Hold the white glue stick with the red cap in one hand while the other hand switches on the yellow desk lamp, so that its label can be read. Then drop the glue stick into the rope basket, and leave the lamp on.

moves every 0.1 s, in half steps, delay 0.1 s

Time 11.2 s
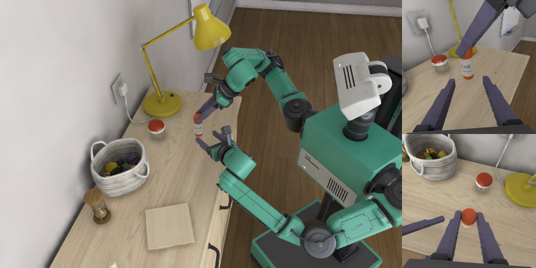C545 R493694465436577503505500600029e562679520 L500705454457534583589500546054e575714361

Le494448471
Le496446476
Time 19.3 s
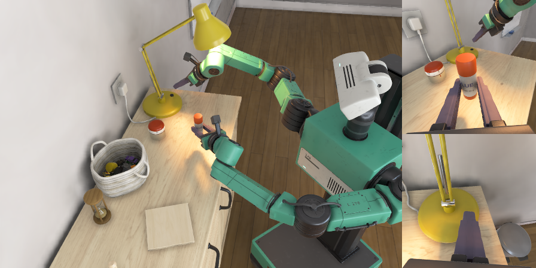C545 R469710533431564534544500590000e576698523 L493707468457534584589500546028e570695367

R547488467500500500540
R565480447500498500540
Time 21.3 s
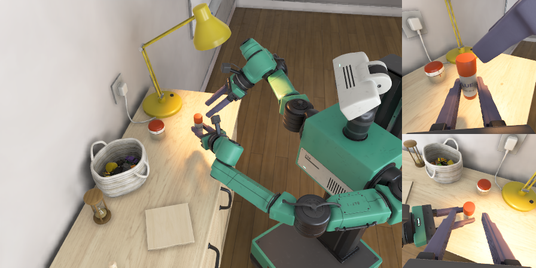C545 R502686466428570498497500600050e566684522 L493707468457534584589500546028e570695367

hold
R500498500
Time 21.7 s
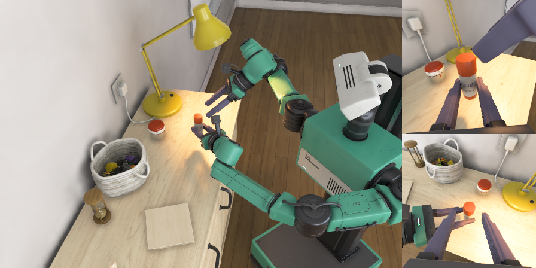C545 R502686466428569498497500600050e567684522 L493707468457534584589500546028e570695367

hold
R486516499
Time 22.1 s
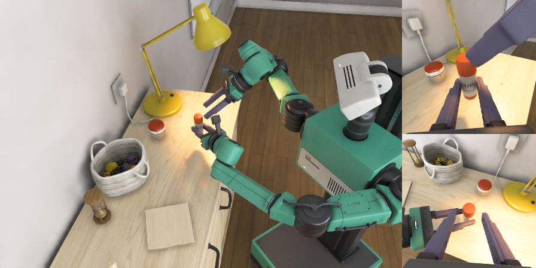C545 R499688466428570498497500600050e567684522 L493707468457534584589500546028e570695367

R471528497
R479520498
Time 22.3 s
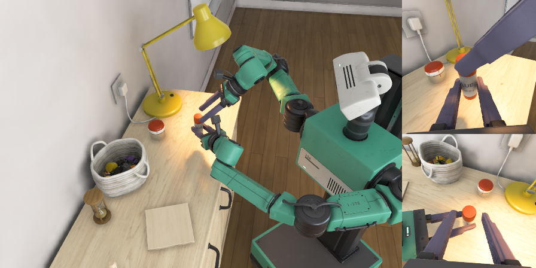C545 R496692466428570498497500600050e568684523 L493707468457534584589500546028e570695367

R487512498
hold
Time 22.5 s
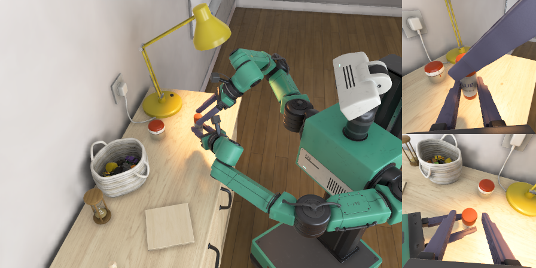C545 R493694465428570498497500600050e568684523 L493707468457534584589500546028e570695367

R502500500
hold
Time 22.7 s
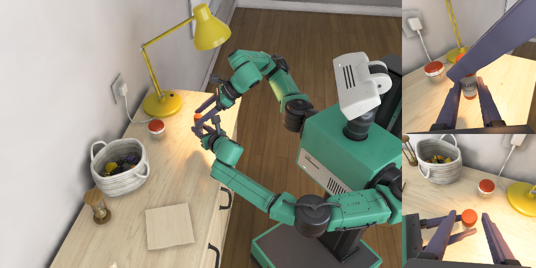C545 R493695466428570498497500600050e568684523 L493707468457534584589500546028e570695367

R502498500500500500472
hold
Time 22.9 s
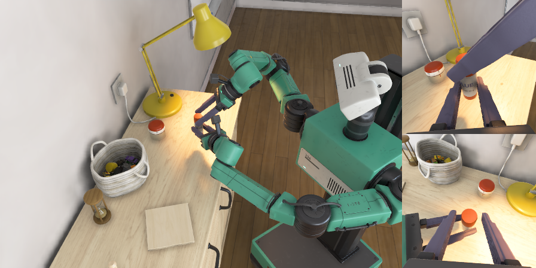C545 R493695466428569498497500600050e569684523 L493707468457534584589500546028e570695367

hold
hold
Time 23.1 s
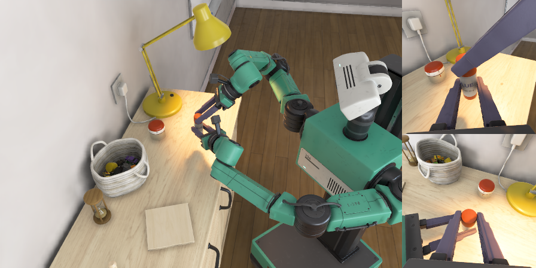C545 R493695466428570498497500600030e568684523 L493707468457534584589500546028e570695367

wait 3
L502498500500500500522
hold
hold
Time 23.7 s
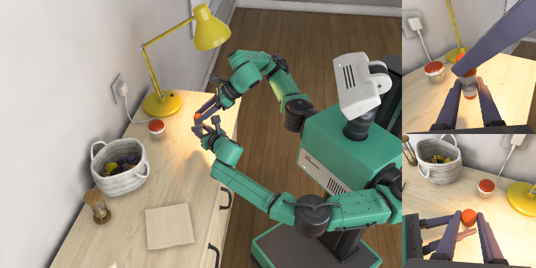C545 R493695466428570498497500600030e568684523 L493707468457534584589500546033e570695367

L504498499
hold
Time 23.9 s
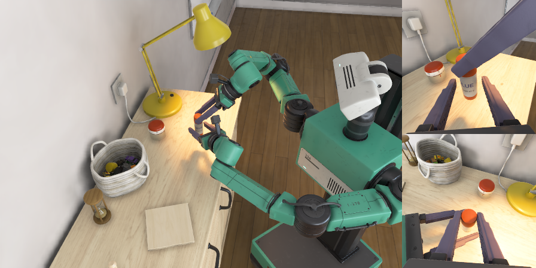C545 R493695466428570498497500600030e568684523 L493707468457534584589500546050e570695367

L504498497
L506496491
L517492470
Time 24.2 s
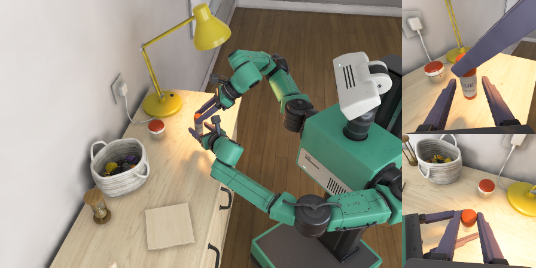C545 R493695466428570498497500600030e568684523 L493707468457534584589500546050e570695367

R499496496 L529490448
R483492483500502500500 L539486427
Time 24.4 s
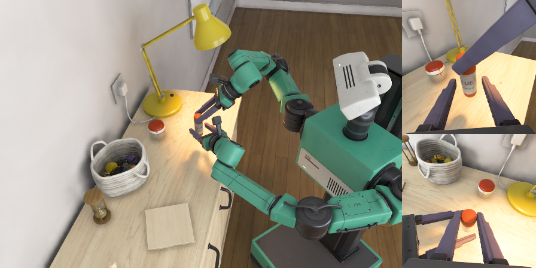C545 R493695466428570498497500600030e568684523 L494706465457534584589500546050e570695364

R461484469500504500500 L544484418500500500530
R439472455500506498500 L539486427
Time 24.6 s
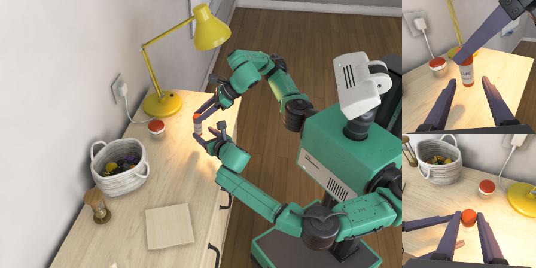C545 R491694464428570498497500600030e565684522 L498705458457534583589500546050e573694355

R424460445500508498500 L532490445
R417456440500510498500 L519494470
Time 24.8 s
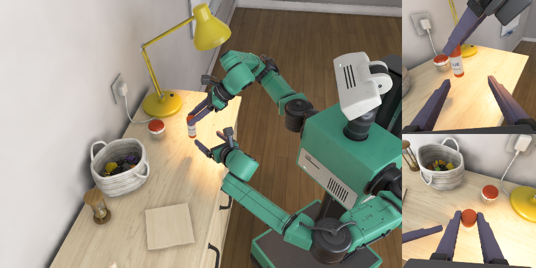C545 R485692460429571499499501600030e553683518 L502703450456534583589500547079e576693347

R417454440498512498500e382516390
R421452440498510500500e415492396 L504498499
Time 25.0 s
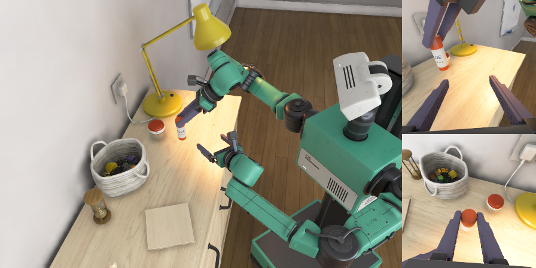C545 R475687453431572501503501600030e537687507 L504703446456534583589500546080e578693343

R421452438500510500500e441470405
R419458436500510500500e459456410
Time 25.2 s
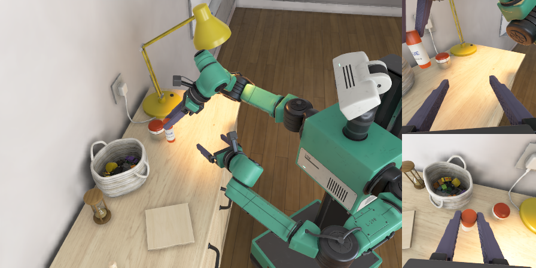C545 R466683447432573503507502600030e527686496 L504703446457534583589500546080e578693343

R415466437500508502500e471450414
R413478437498508502500e482454414
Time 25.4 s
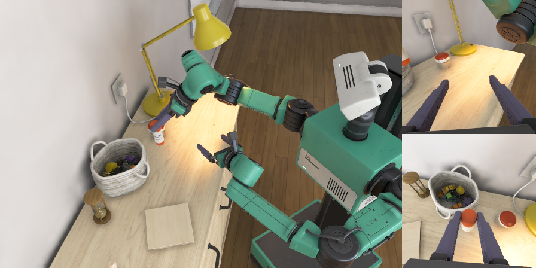C545 R458679440434575506511502599030e522681485 L504703446457534583589500546080e578693343

R413486439498508502500
R430494450498508502500
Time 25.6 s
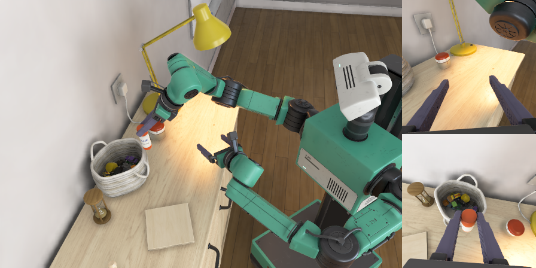C545 R448677433435575507514502599030e520676476 L504703446457534583589500546080e578693343

R451500465
R474500482
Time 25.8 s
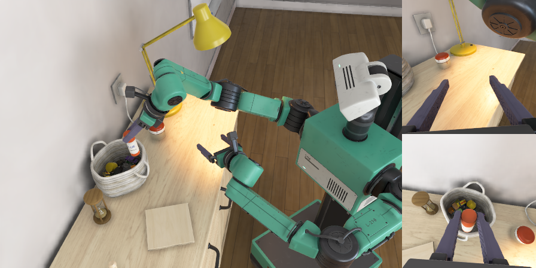C545 R440677427436576509517502599030e519672466 L504703446457534583589500546080e578693343

R493496497500502502500
hold
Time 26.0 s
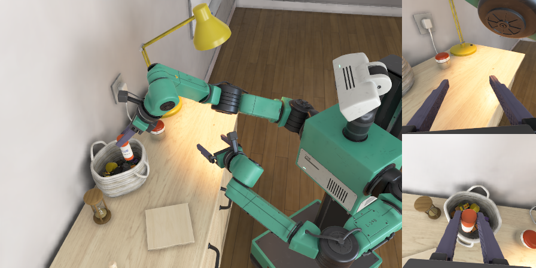C545 R437678425435575509517502598030e519671462 L504703446457534583589500546080e578693343

hold
hold
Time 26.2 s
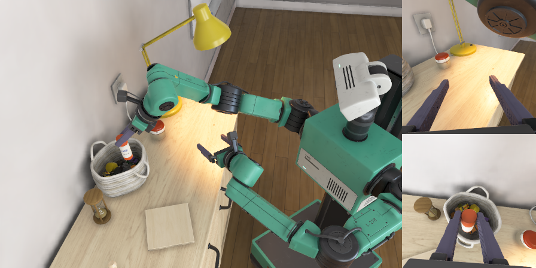C545 R436678425435575510518502598030e519671462 L504703446457534583589500546080e578693343

hold
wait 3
R497508486500508502500
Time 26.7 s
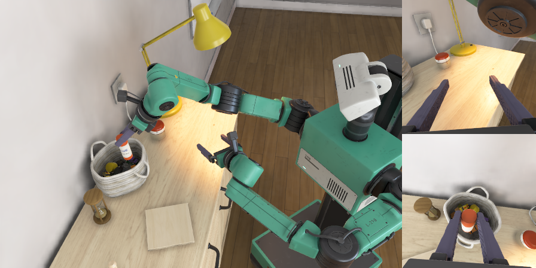C545 R436677425435575510518502598030e519671462 L504703446457534583589500546080e578693343

R489524474500518502500e507488460
R492552479500526502500e500498465
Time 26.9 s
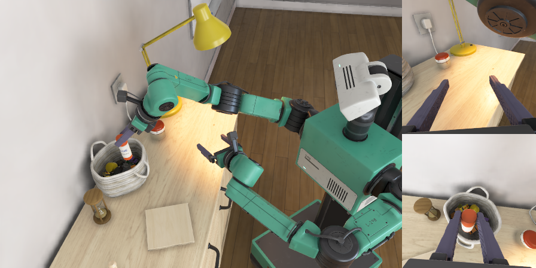C545 R436678424435575512520502598030e519671460 L504703446457534583589500546080e578693343

R499572492501530504500e495518483
R502576502500524502500
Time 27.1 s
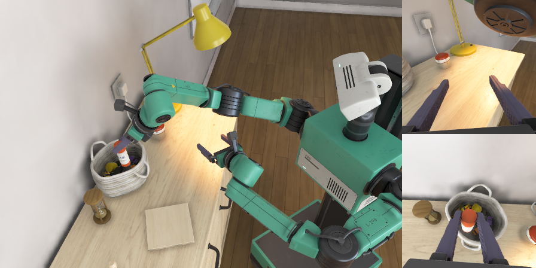C545 R434683421436575518530502596030e520670456 L504703446457534583589500546080e578693343

R503560504500514500500
R505540503
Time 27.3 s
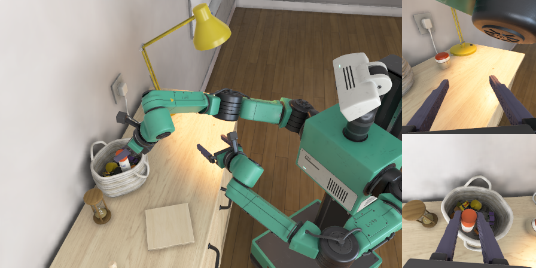C545 R434692422437574525539502592030e519673456 L504703446457534583589500546080e578693343

R506524501
R504510499
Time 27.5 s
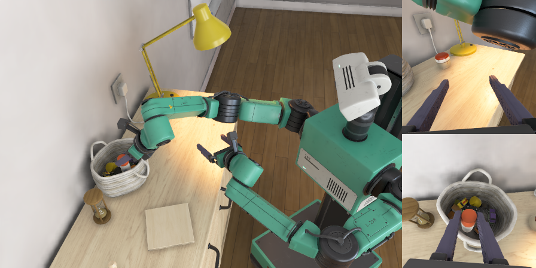C545 R434697422438574526541502591030e518675457 L504703446457534583589500546080e578693343

hold
R504498499
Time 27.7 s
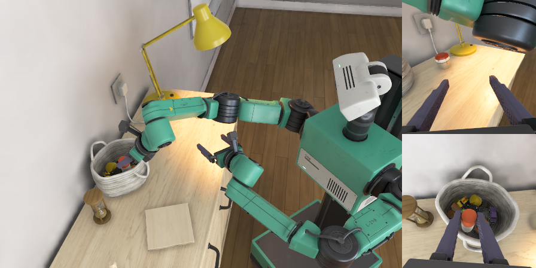C545 R434699422438574526541502591030e518676458 L504703446457534583589500546080e578693343

hold
hold
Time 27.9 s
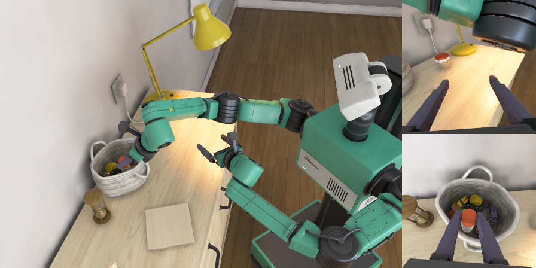C545 R434699422438574526541502591030e518676458 L504703446457534583589500546080e578693343

R502498500500500500512
hold
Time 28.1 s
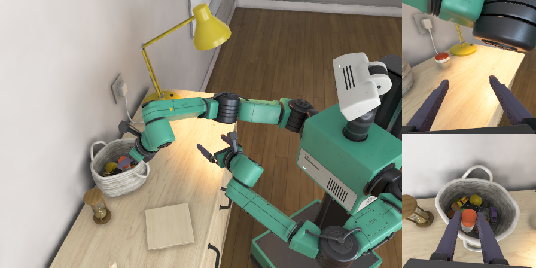C545 R434699422438574526541502591030e518676458 L504703446457534583589500546080e578693343

R504496499
hold
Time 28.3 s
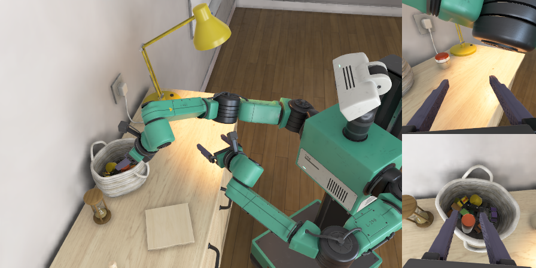C545 R434699422438574526541502591042e518676457 L504703446457534583589500546080e578693343

hold
hold
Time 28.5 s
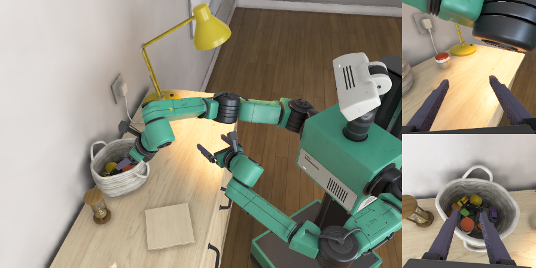C545 R434699422438574526541502591042e518676458 L504703446457534583589500546080e578693343

R504494499
R511476496
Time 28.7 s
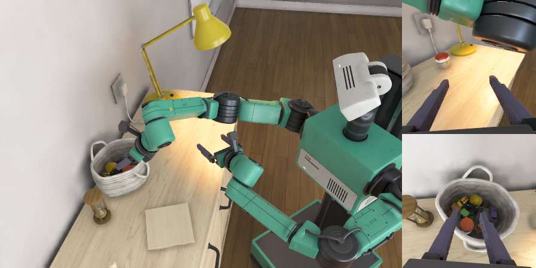C545 R434699422438574526541502591042e518676458 L504703446457534583589500546080e578693343

R523456492
R546442483
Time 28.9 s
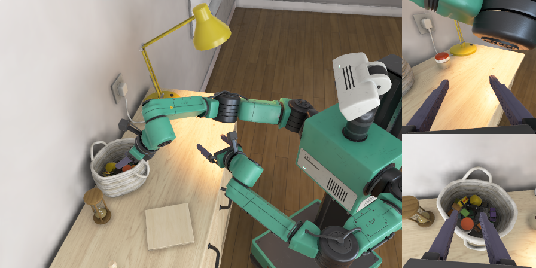C545 R435696421438574526541502591042e518675457 L504703446457534583589500546080e578693343

R563436476500500500538e509466496
R559444477e511466494
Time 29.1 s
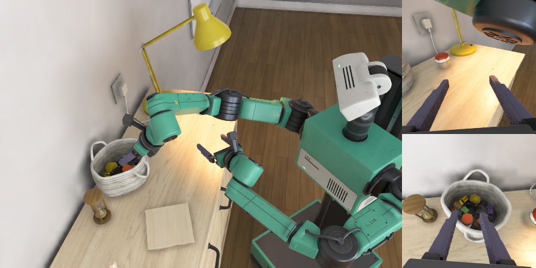C545 R441689419438574526541502591042e519673457 L504703446457534583589500546080e578693343

R545460481e511474492
R525480491
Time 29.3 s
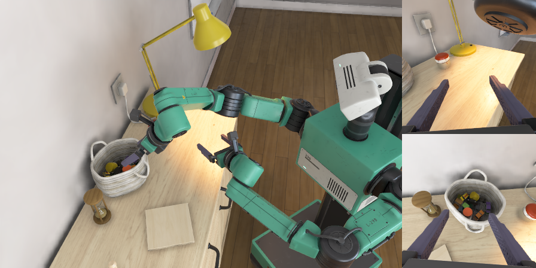C545 R446684417438574526540502591080e520669457 L504703446457534583589500546080e578693343

hold
hold
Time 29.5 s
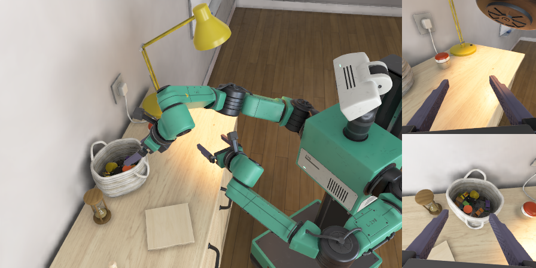C545 R448682416438574526541502591080e521667457 L504703446457534583589500546080e578693343

R504498499
hold
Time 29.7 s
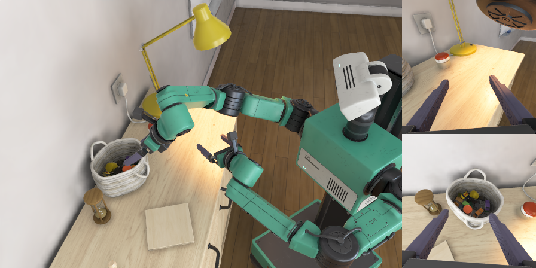C545 R448683416438574526541502591080e521667457 L504703446457534583589500546080e578693343

hold
hold
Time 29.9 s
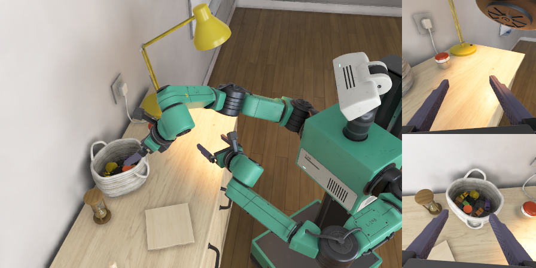C545 R448682416438574526541502591080e521667456 L504703446457534583589500546080e578693343

hold
hold
R502500500
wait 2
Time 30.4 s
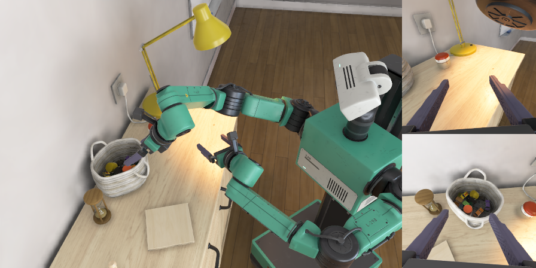C545 R448683416438574526541502591080e521667456 L504703446457534583589500546080e578693343

hold
hold
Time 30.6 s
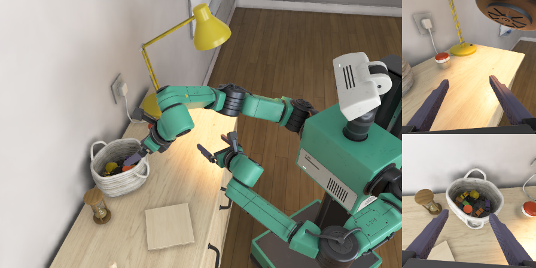C545 R448683416438574526541502591080e521667456 L504703446457534583589500546080e578693343

hold
hold
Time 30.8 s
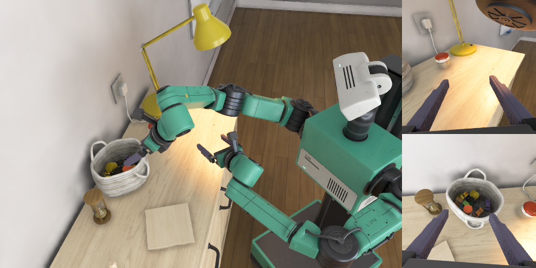C545 R448683416438574526541502591080e521667456 L504703446457534583589500546080e578693343

hold
hold
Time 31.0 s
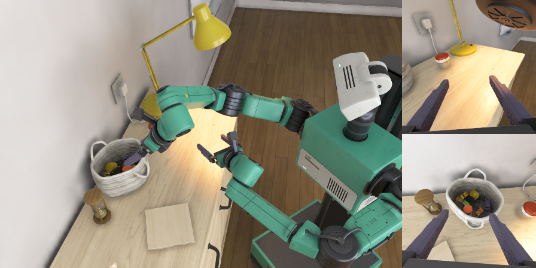C545 R448683416438574526541502591080e521667456 L504703446457534583589500546080e578693343

hold
hold
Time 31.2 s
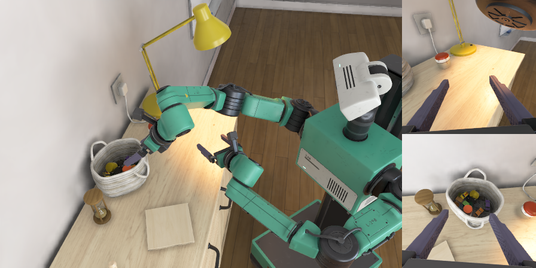C545 R448683416438574526541502591080e521667456 L504703446457534583589500546080e578693343

done
